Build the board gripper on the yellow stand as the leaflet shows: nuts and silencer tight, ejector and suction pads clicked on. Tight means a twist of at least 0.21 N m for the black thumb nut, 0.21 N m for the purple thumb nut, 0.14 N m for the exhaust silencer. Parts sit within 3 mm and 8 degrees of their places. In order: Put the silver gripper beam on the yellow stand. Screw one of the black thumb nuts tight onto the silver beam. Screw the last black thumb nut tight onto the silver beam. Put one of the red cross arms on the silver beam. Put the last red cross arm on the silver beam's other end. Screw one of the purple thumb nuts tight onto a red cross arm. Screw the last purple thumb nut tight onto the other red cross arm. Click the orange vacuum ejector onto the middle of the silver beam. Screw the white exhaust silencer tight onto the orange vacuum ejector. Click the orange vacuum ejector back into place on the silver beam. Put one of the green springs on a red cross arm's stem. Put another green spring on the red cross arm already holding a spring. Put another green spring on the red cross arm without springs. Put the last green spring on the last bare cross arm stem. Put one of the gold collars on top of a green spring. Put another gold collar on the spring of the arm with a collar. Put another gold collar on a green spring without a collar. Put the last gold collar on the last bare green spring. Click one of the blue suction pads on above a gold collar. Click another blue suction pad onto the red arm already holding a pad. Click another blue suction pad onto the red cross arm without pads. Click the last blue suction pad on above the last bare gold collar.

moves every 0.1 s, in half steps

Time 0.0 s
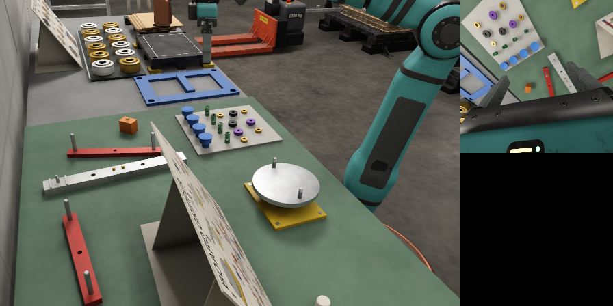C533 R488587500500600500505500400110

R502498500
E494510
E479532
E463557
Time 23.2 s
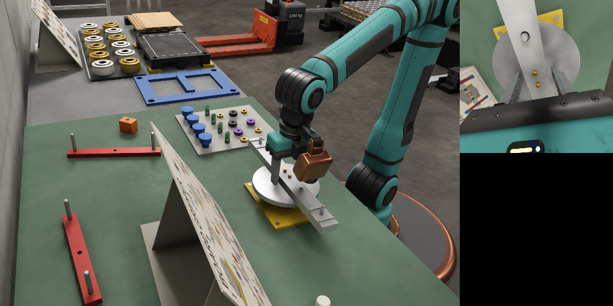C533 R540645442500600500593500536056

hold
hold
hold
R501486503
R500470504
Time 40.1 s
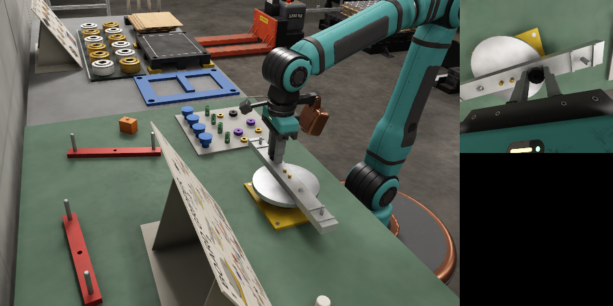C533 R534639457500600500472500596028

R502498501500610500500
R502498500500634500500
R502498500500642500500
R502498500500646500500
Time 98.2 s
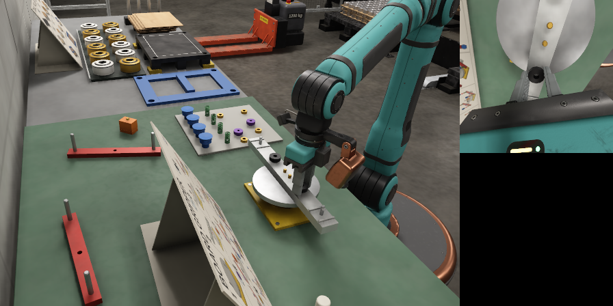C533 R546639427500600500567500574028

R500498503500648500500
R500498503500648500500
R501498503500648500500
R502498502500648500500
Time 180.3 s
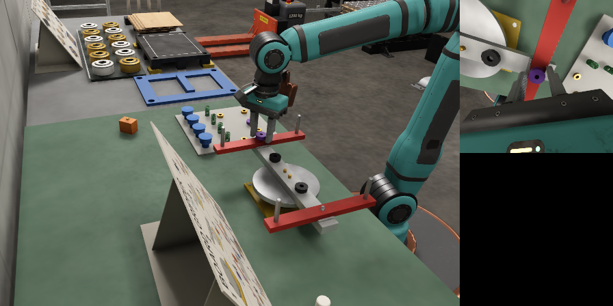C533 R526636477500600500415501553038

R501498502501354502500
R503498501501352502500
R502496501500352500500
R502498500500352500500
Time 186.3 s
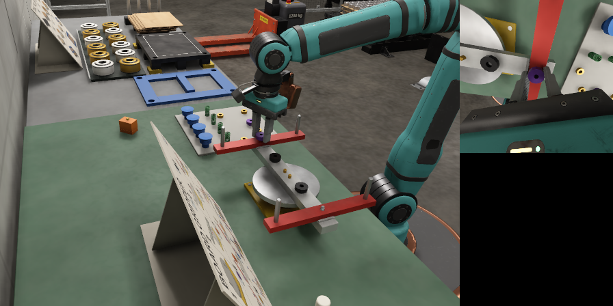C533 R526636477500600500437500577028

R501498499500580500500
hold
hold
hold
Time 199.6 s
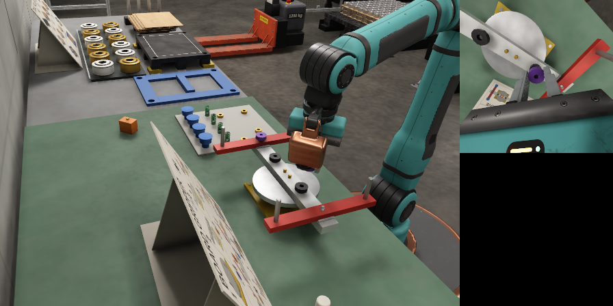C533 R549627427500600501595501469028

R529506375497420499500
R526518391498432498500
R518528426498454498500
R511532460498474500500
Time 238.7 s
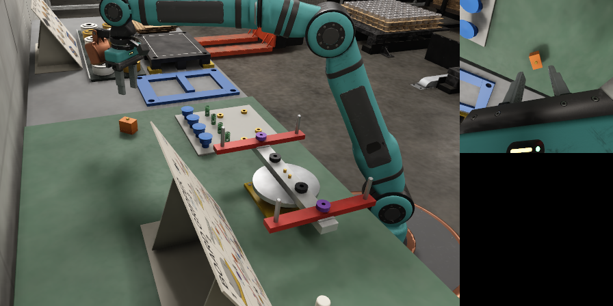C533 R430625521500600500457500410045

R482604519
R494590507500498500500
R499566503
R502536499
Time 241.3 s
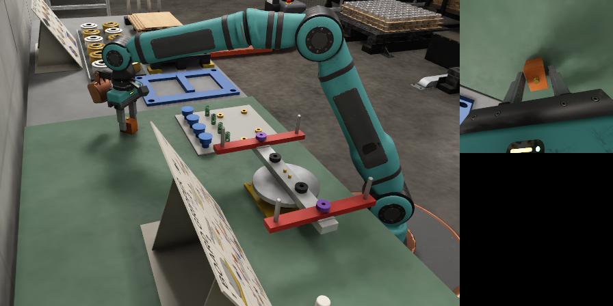C533 R427657524500600500460500408045

hold
hold
R502498499
R502498499501500502460
R502498499501500502460
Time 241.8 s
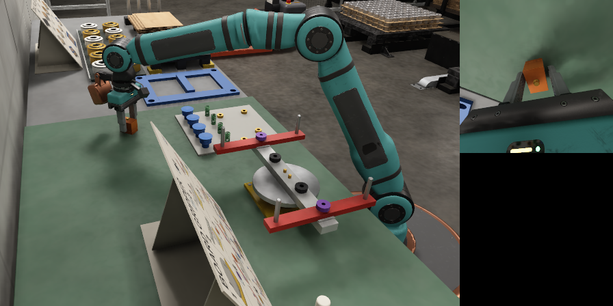C533 R427658524500600500460500408034

R502498499500500500460
R502496499500500500490
R502496499500500500490
R502496499500500500490
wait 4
R502484499
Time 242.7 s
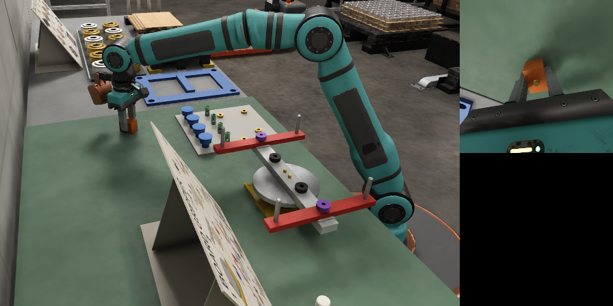C533 R427658524500600500460500408031

R502466499
R504434498
R504404498
R504376498
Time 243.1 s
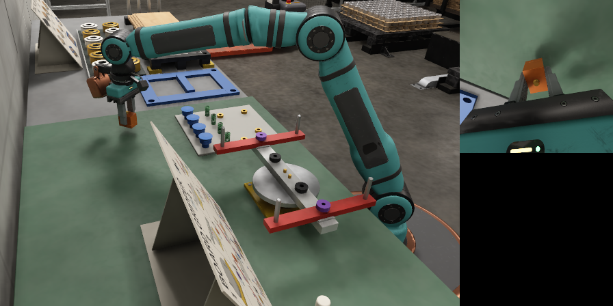C533 R427650524500600500460500408031

R507362497
R522360486500504500500
R542368471500508500500
R568392450500512500500
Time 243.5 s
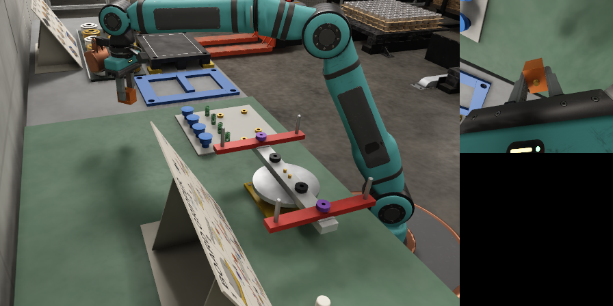C533 R429629523500600500458500409031

R591420434500516500500
R608450424500520500500
R616470419500522500500
R620482414500524500500
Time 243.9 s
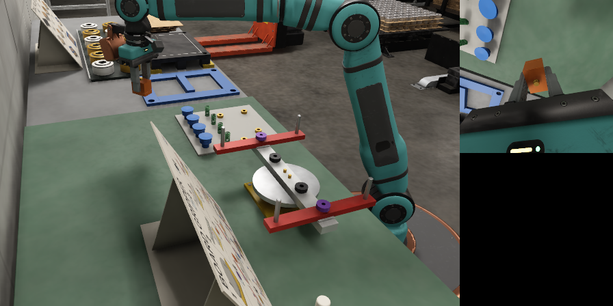C533 R444619512500600500449500414031

R621486413500524500500
R620488412500524500500
R620488413500524500500
R621488414499524498500
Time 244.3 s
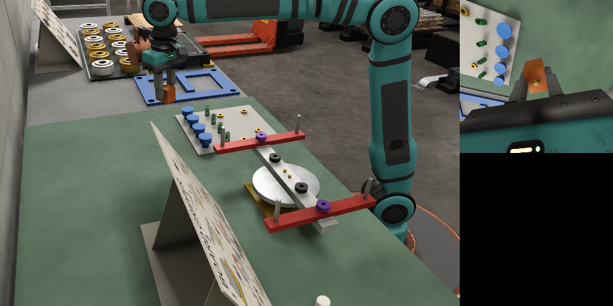C533 R463617498500600500438500421031

R621488415499524498500
R621488414499522498500
R621488413500522500500
R622488413500522500500
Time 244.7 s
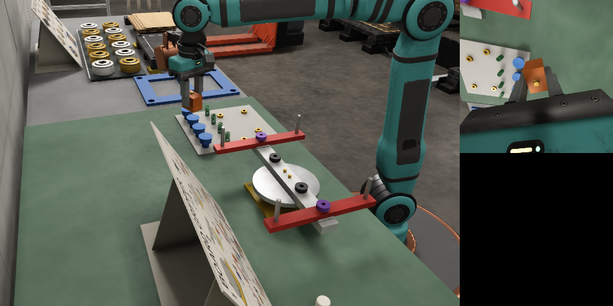C533 R482616484500600500428500430031

R621488414500524500500
R620488414499524499500
R621488414498524499500
R620488414498524499500
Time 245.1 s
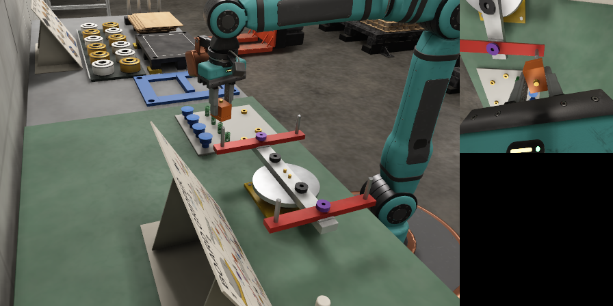C533 R501615470500600501420500440031

R622488414498524499500
R621488414498524499500
R619490415498522499500
R617498418500522500500
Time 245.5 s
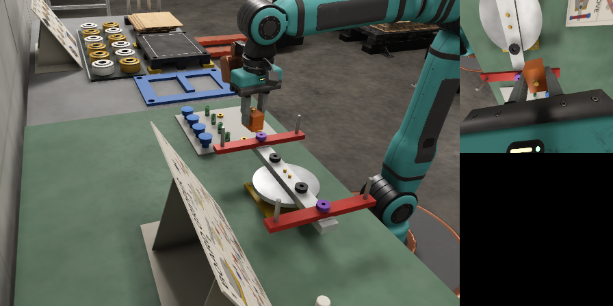C533 R520613456500600500412500452031

R610510421500520500500
R596536432498518499500
R575558445498514499500
R551578464498510499500
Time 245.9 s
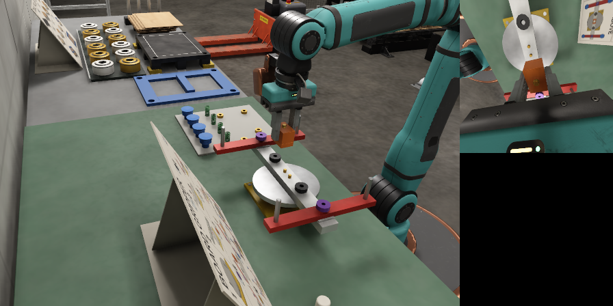C533 R536618445500600501408500461031

R531584478
R517574490
R508556497
R504534500
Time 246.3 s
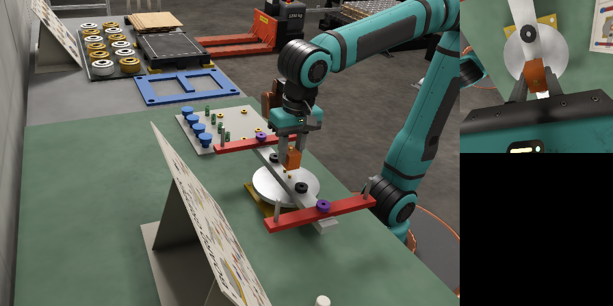C533 R540631442500600500407500463031

hold
hold
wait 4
R499498502
hold
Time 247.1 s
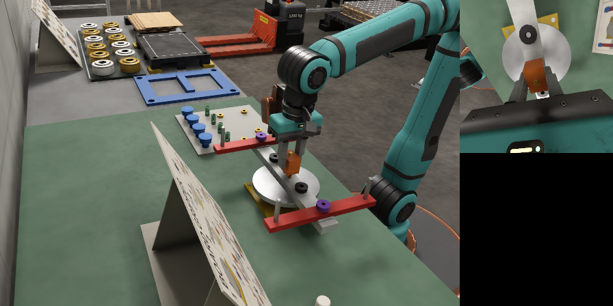C533 R540633442500600500407500463031

hold
R501498503
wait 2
R504504501500502500500
R504510501
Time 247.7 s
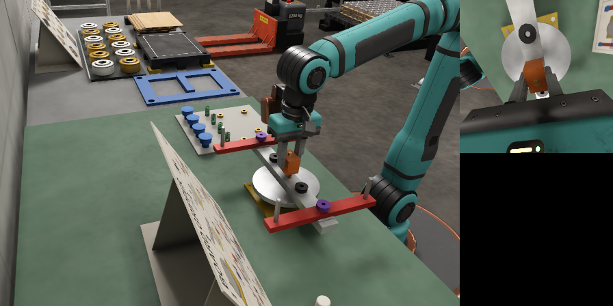C533 R540633442500600500407500463031

R504516501
R502516501
R500512500
R502506501
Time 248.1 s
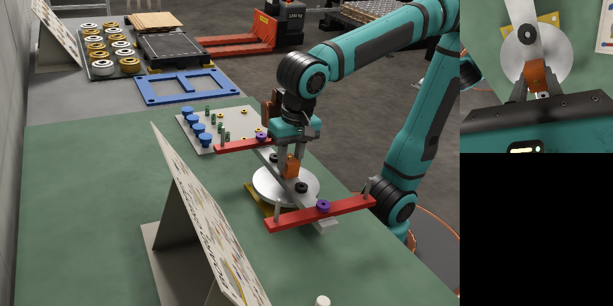C533 R540636442500600500407500464031

hold
hold
hold
R502504501
R502512501
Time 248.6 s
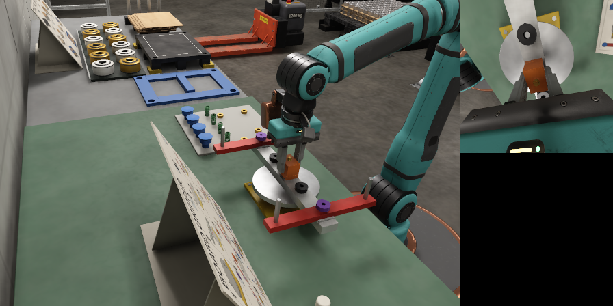C533 R540636442500600500407500464031

R502520501
R502524501
hold
hold
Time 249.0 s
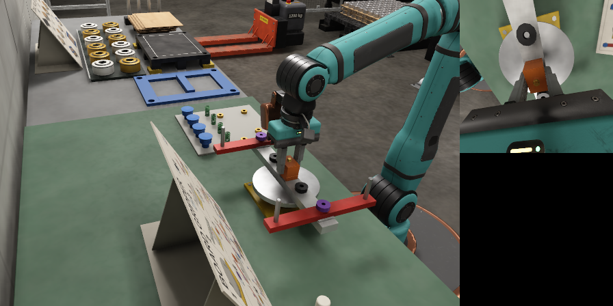C533 R540637442500600500407500464031

R502514501
R502504501
R502498501
R502494501
hold
hold
hold
R502494501500500500514
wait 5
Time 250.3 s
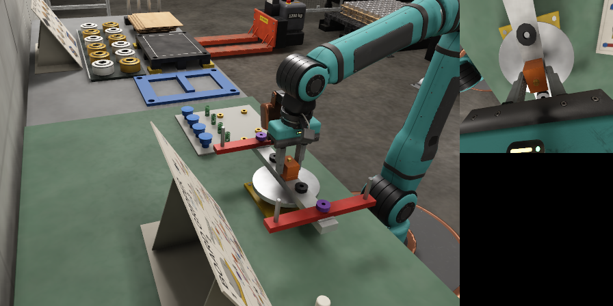C533 R540637442500600500407500464046

hold
hold
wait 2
R502486501
R503468499500498500500
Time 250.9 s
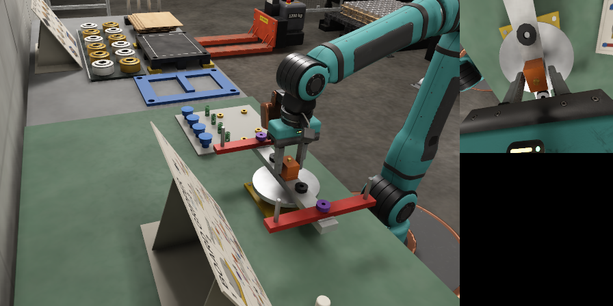C533 R540637442500600500407500464045

R504440489500488500500
R503418475500474500500
R506422453500452500500
R506442433500432500500
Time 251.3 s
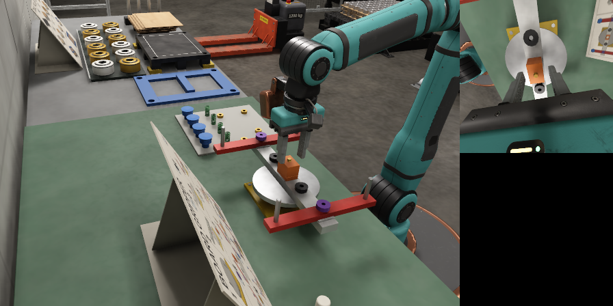C533 R540627440500600500410500457045

R509472419500418500500
R510496413500412500497
R510510411498412499500
R510518410499412499500
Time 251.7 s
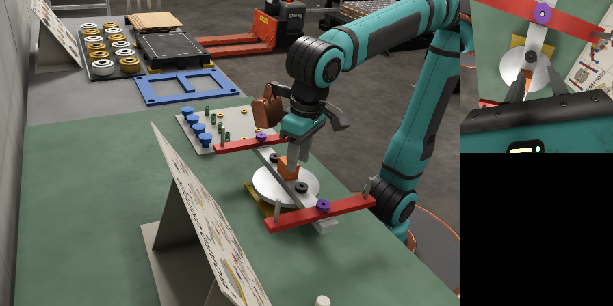C533 R541623427500600501437500422042

R508520411499412498500
R509522411498412501500
R511522412498412501500
R511524413498412500500
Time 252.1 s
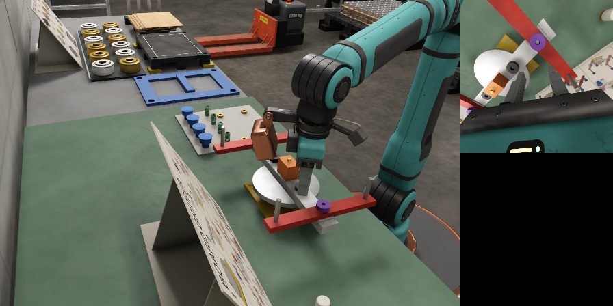C533 R543627411500600501488501401042

R510522412498412500500
R508522412498410500497
R509522410498410500497
R508524411498412499500
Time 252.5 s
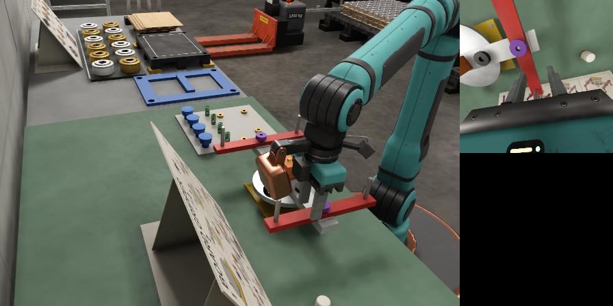C533 R544630399500600501531501405039

R510522411498412499500
R510522412498412499500
R509522413500412500500
R508522412500412500500
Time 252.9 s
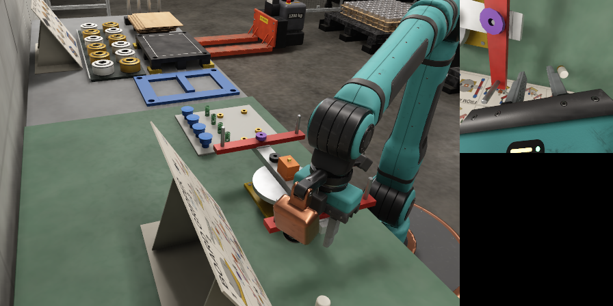C533 R545635382500600500577500436039

R508522413500412500500
R510524415499412498500
R509528421497418499500
R508536428497426499500
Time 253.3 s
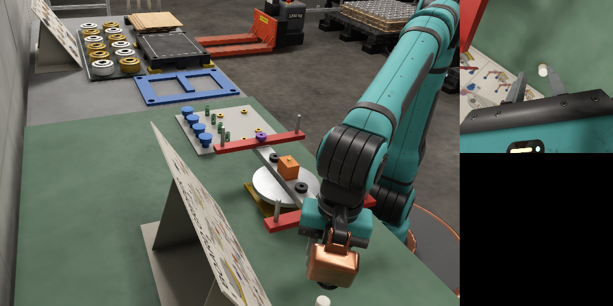C533 R546639368500600501598500479039

R506538450498448500500
R505538471500470500500
R504526490
hold
